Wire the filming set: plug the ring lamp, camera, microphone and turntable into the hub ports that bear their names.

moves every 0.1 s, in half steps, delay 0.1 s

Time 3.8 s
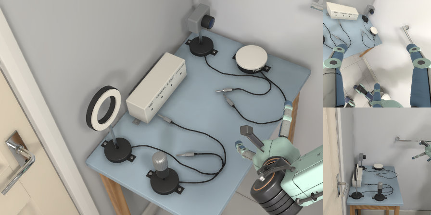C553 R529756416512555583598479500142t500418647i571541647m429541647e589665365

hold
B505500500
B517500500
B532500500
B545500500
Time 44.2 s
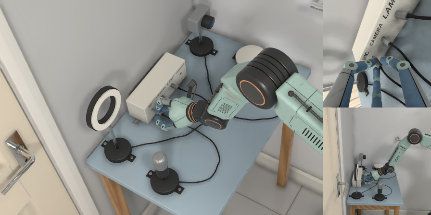C553 R456836498429553547542585467017t500487645i516508647m483509647e525725435

R506516496513498525500t500497501
R504512498507498516500t500498501i499500500
hold
hold
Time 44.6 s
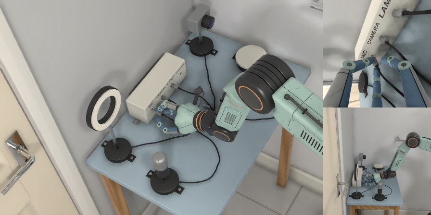C553 R456838498423539550530592474021t500482647i516509647m484509647e525733437

Ri495498500m505498500
R500500500
Ri495497500m505498500
Ri495497500m505497500
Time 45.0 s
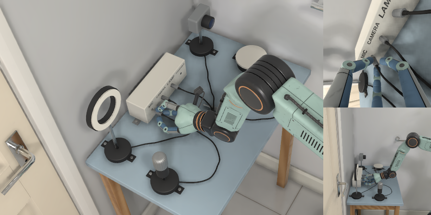C553 R457838498423539550529592474015t500482647i512507647m488507647e525733437

Ri495497500m505497500
Ri495497500m503498500
Rt500507497i492495495m509495495
Rt500521490i477487482m524486482
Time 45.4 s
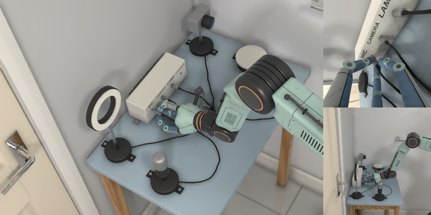C553 R457838498423539550530592473011t500481647i509505648m490506648e525733437

Rt500526486i471483475m530483475
hold
R500502500t500525485i471483475m530482474
R496502502t500528482i468481470m533480470
R492502506t500530480i465479466m535479465
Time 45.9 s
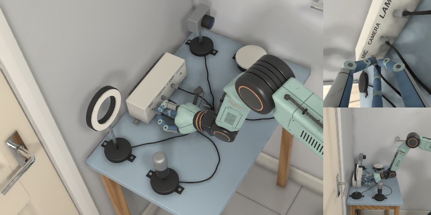C553 R456838498423539550529592474007t500484646i507505646m492505646e525733437

R488502507t500531479i464478463m536478463
R484502509
R481502511
R479502513
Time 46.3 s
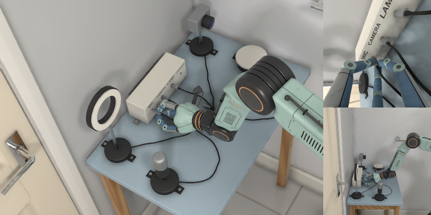C553 R456838499423539550529592474006t500486645i506506646m493507646e524734437

R475502515
R475502517
R481502511
R486502509
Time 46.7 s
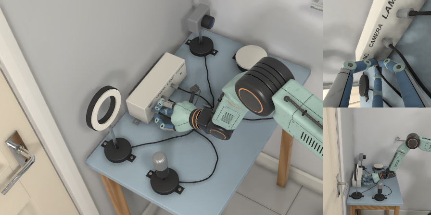C553 R453838500423539550529592473006t500487644i506507646m493507646e524735437

hold
hold
R496502502t500524485i469479471m531479471
R504500496t500520489i474482478m526482478
R504500496t500517491i477485482m523484482
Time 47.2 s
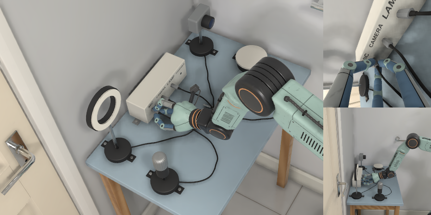C553 R454838500423539550529592474006t500486644i507506646m493507646e524735437

Rt500514493i481488486m519487486
R502500498t500511495i485491490m515490490
Rt500512495
Rt500510496i488493493m512493493
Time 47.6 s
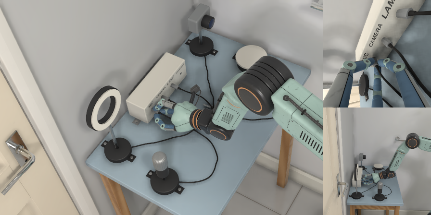C553 R454838500423539550529592474008t500484646i507505647m492506647e524734437

R498500500t500504499i496498498m504498498
Rt500499500i501501500m499501500
R502500498t500497500i502501500m498501500
R506498494t500495499i504502499m496502499
R512490493t500493499i510505499m490505499
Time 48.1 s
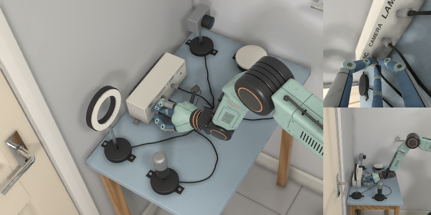C553 R454838499423539550529592474012t500482647i509507647m490507647e524734437

R520480493498502498500t500495500i511505499m492504500
R536468492494500494500t500501501i507503500m494502500
R552464493491496488500i502501501
R574462498489494483500t500502500
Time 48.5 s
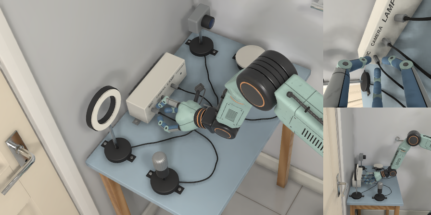C553 R459834498424542549531591472028t500476646i519511646m482511647e526728437

R590466500487492479500i499499500
R598472503485492477500
R600480505485494475500
R600490507487494473500
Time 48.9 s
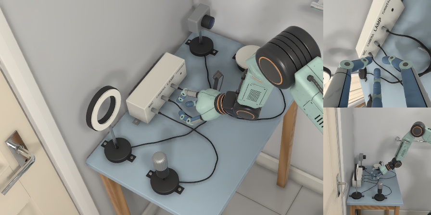C553 R477827497428556541545582465027t500479646i519511647m481511646e537712438

R600498509489494473500
R600510509491496472500
R594520509491496472500
R572526505493496478500
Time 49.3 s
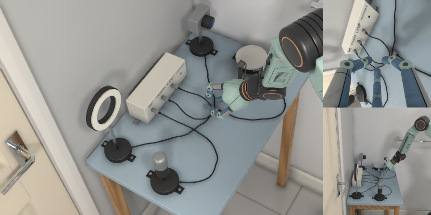C553 R499827498439572533561569461027t500479646i519511646m481511646e548703439

R546526504495496484500
R524518503496498490500
hold
R500500500
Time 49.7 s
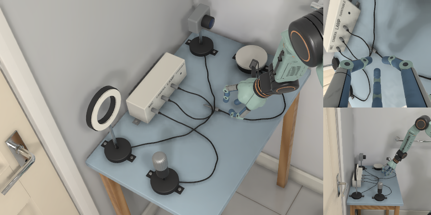C553 R511832498448581528570559460027t500479646i519511646m481511646e552703442

hold
R496502500t500504500i496498500m504498500
R486510505502500502500
R475520513504498504500t500504500i496498500m504498500
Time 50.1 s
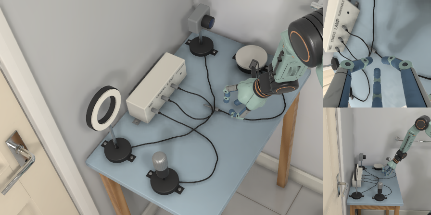C553 R511832498448581529570559460023t500481646i517510647m483510646e551703442

R469530515504498506500i497498499m503498499
R469536515504500506500t500505498i493496497m507496497
R475534511t500501499i498499499m502499499
R484528509t500504499i495497498m504497498
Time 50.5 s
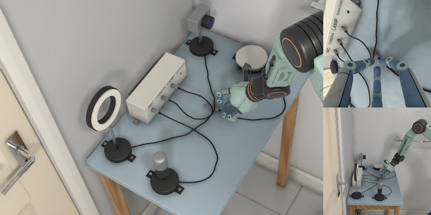C553 R504839502445578530568563462012t500485645i511507645m488507645e548710445

R488520507t500499501i501500501m499500501
R490516506t500503500i497498499m503498499
R494512502t500502501i499500502m501500502
R498510500t500503501
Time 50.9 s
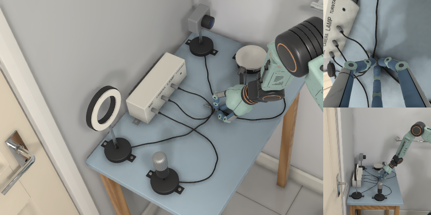C553 R501844503445578530568563462007t500487646i509505645m490506645e546716446

R500508500t500503501i503502502m501499502
Rt500499501m503498501
Rt500499500m504498500
hold
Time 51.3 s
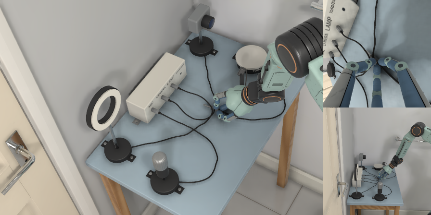C553 R502844503445577531568563463007t500487647i511506646m491505647e546717447

R502504498t500505498i496498498m504498497
R506500498t500508497i493497496m507497495
R516500497498504500500
R530500493498508500500i494497497
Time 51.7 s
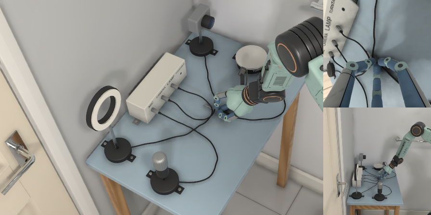C553 R503843503445577531567563462002t500488647i508504644m494502645e547716447

R540502494500510498500
R544502496500510498500t500507497i495498498m505498497
R540502496498508500500t500508496i494498498m506498497
R528500499500506500500m506497497
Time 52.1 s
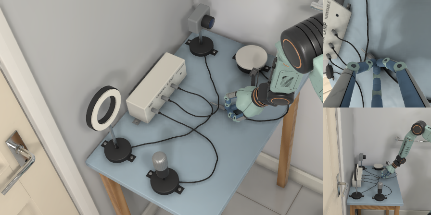C553 R511843502447578535565563457000t500491646i507503644m495502644e549714447

R516500501500504500500t500501499i498500499m502500499
Rt500494500i506505501m493505501
Rt500489501i511507502m488508502
Rt500490501i510507502m487508502
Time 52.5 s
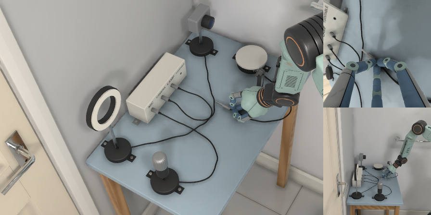C553 R514843502448578536564563456011t500485646i512506645m490506645e551713447

Rm490506502
Ri504503501
Rt500499500i504503501m496503501
Rm496503501
R500500500m497504501
R500498500i504503502m497504502
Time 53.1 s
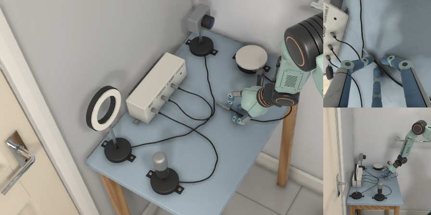C553 R513843502448578536564563456025t500479647i517509646m482509646e551713447

R500496500
R500496500i502503501
Ri500501500
Ri499499500
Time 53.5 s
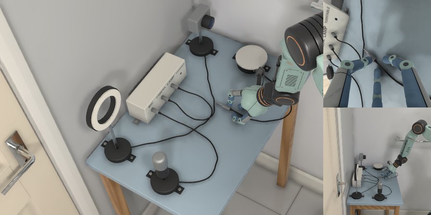C553 R514842502448578536564563456029t500479647i520512647m480512647e551712447

Ri498499499m500500501
Ri498499499m501500500
hold
R492500502m501499499
R486500503500502500500
R482500505
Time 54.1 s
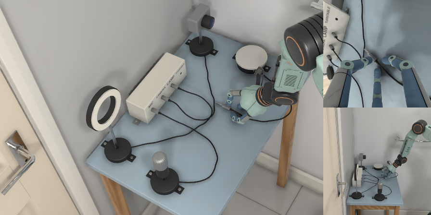C553 R512842502448578536564563456027t500479647i519511646m481512647e551713447

R484502507500502500500
R484502509
R484500509
R488502507
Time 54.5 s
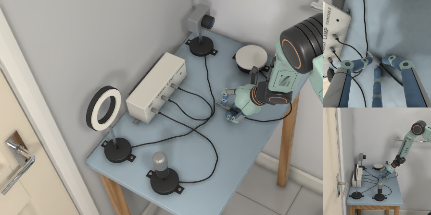C553 R509843504448578536563563455027t500479647i518511646m481511647e549714446

R494504504t500505500i496497500m504497500
R498506502
R500508502t500505500m504498500
R500508502t500505500i496498500m504498500
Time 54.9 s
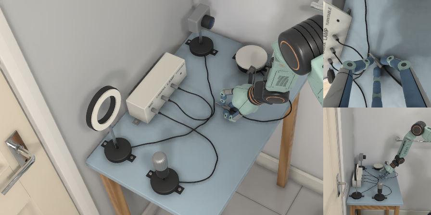C553 R507843505448578536563563455017t500484647i515508646m485507646e548715447

R500508500t500505500i496499501m504499501
R500508500t500505500m504500501
Ri501503501m499503501
Rt500503498i496500498m504501498
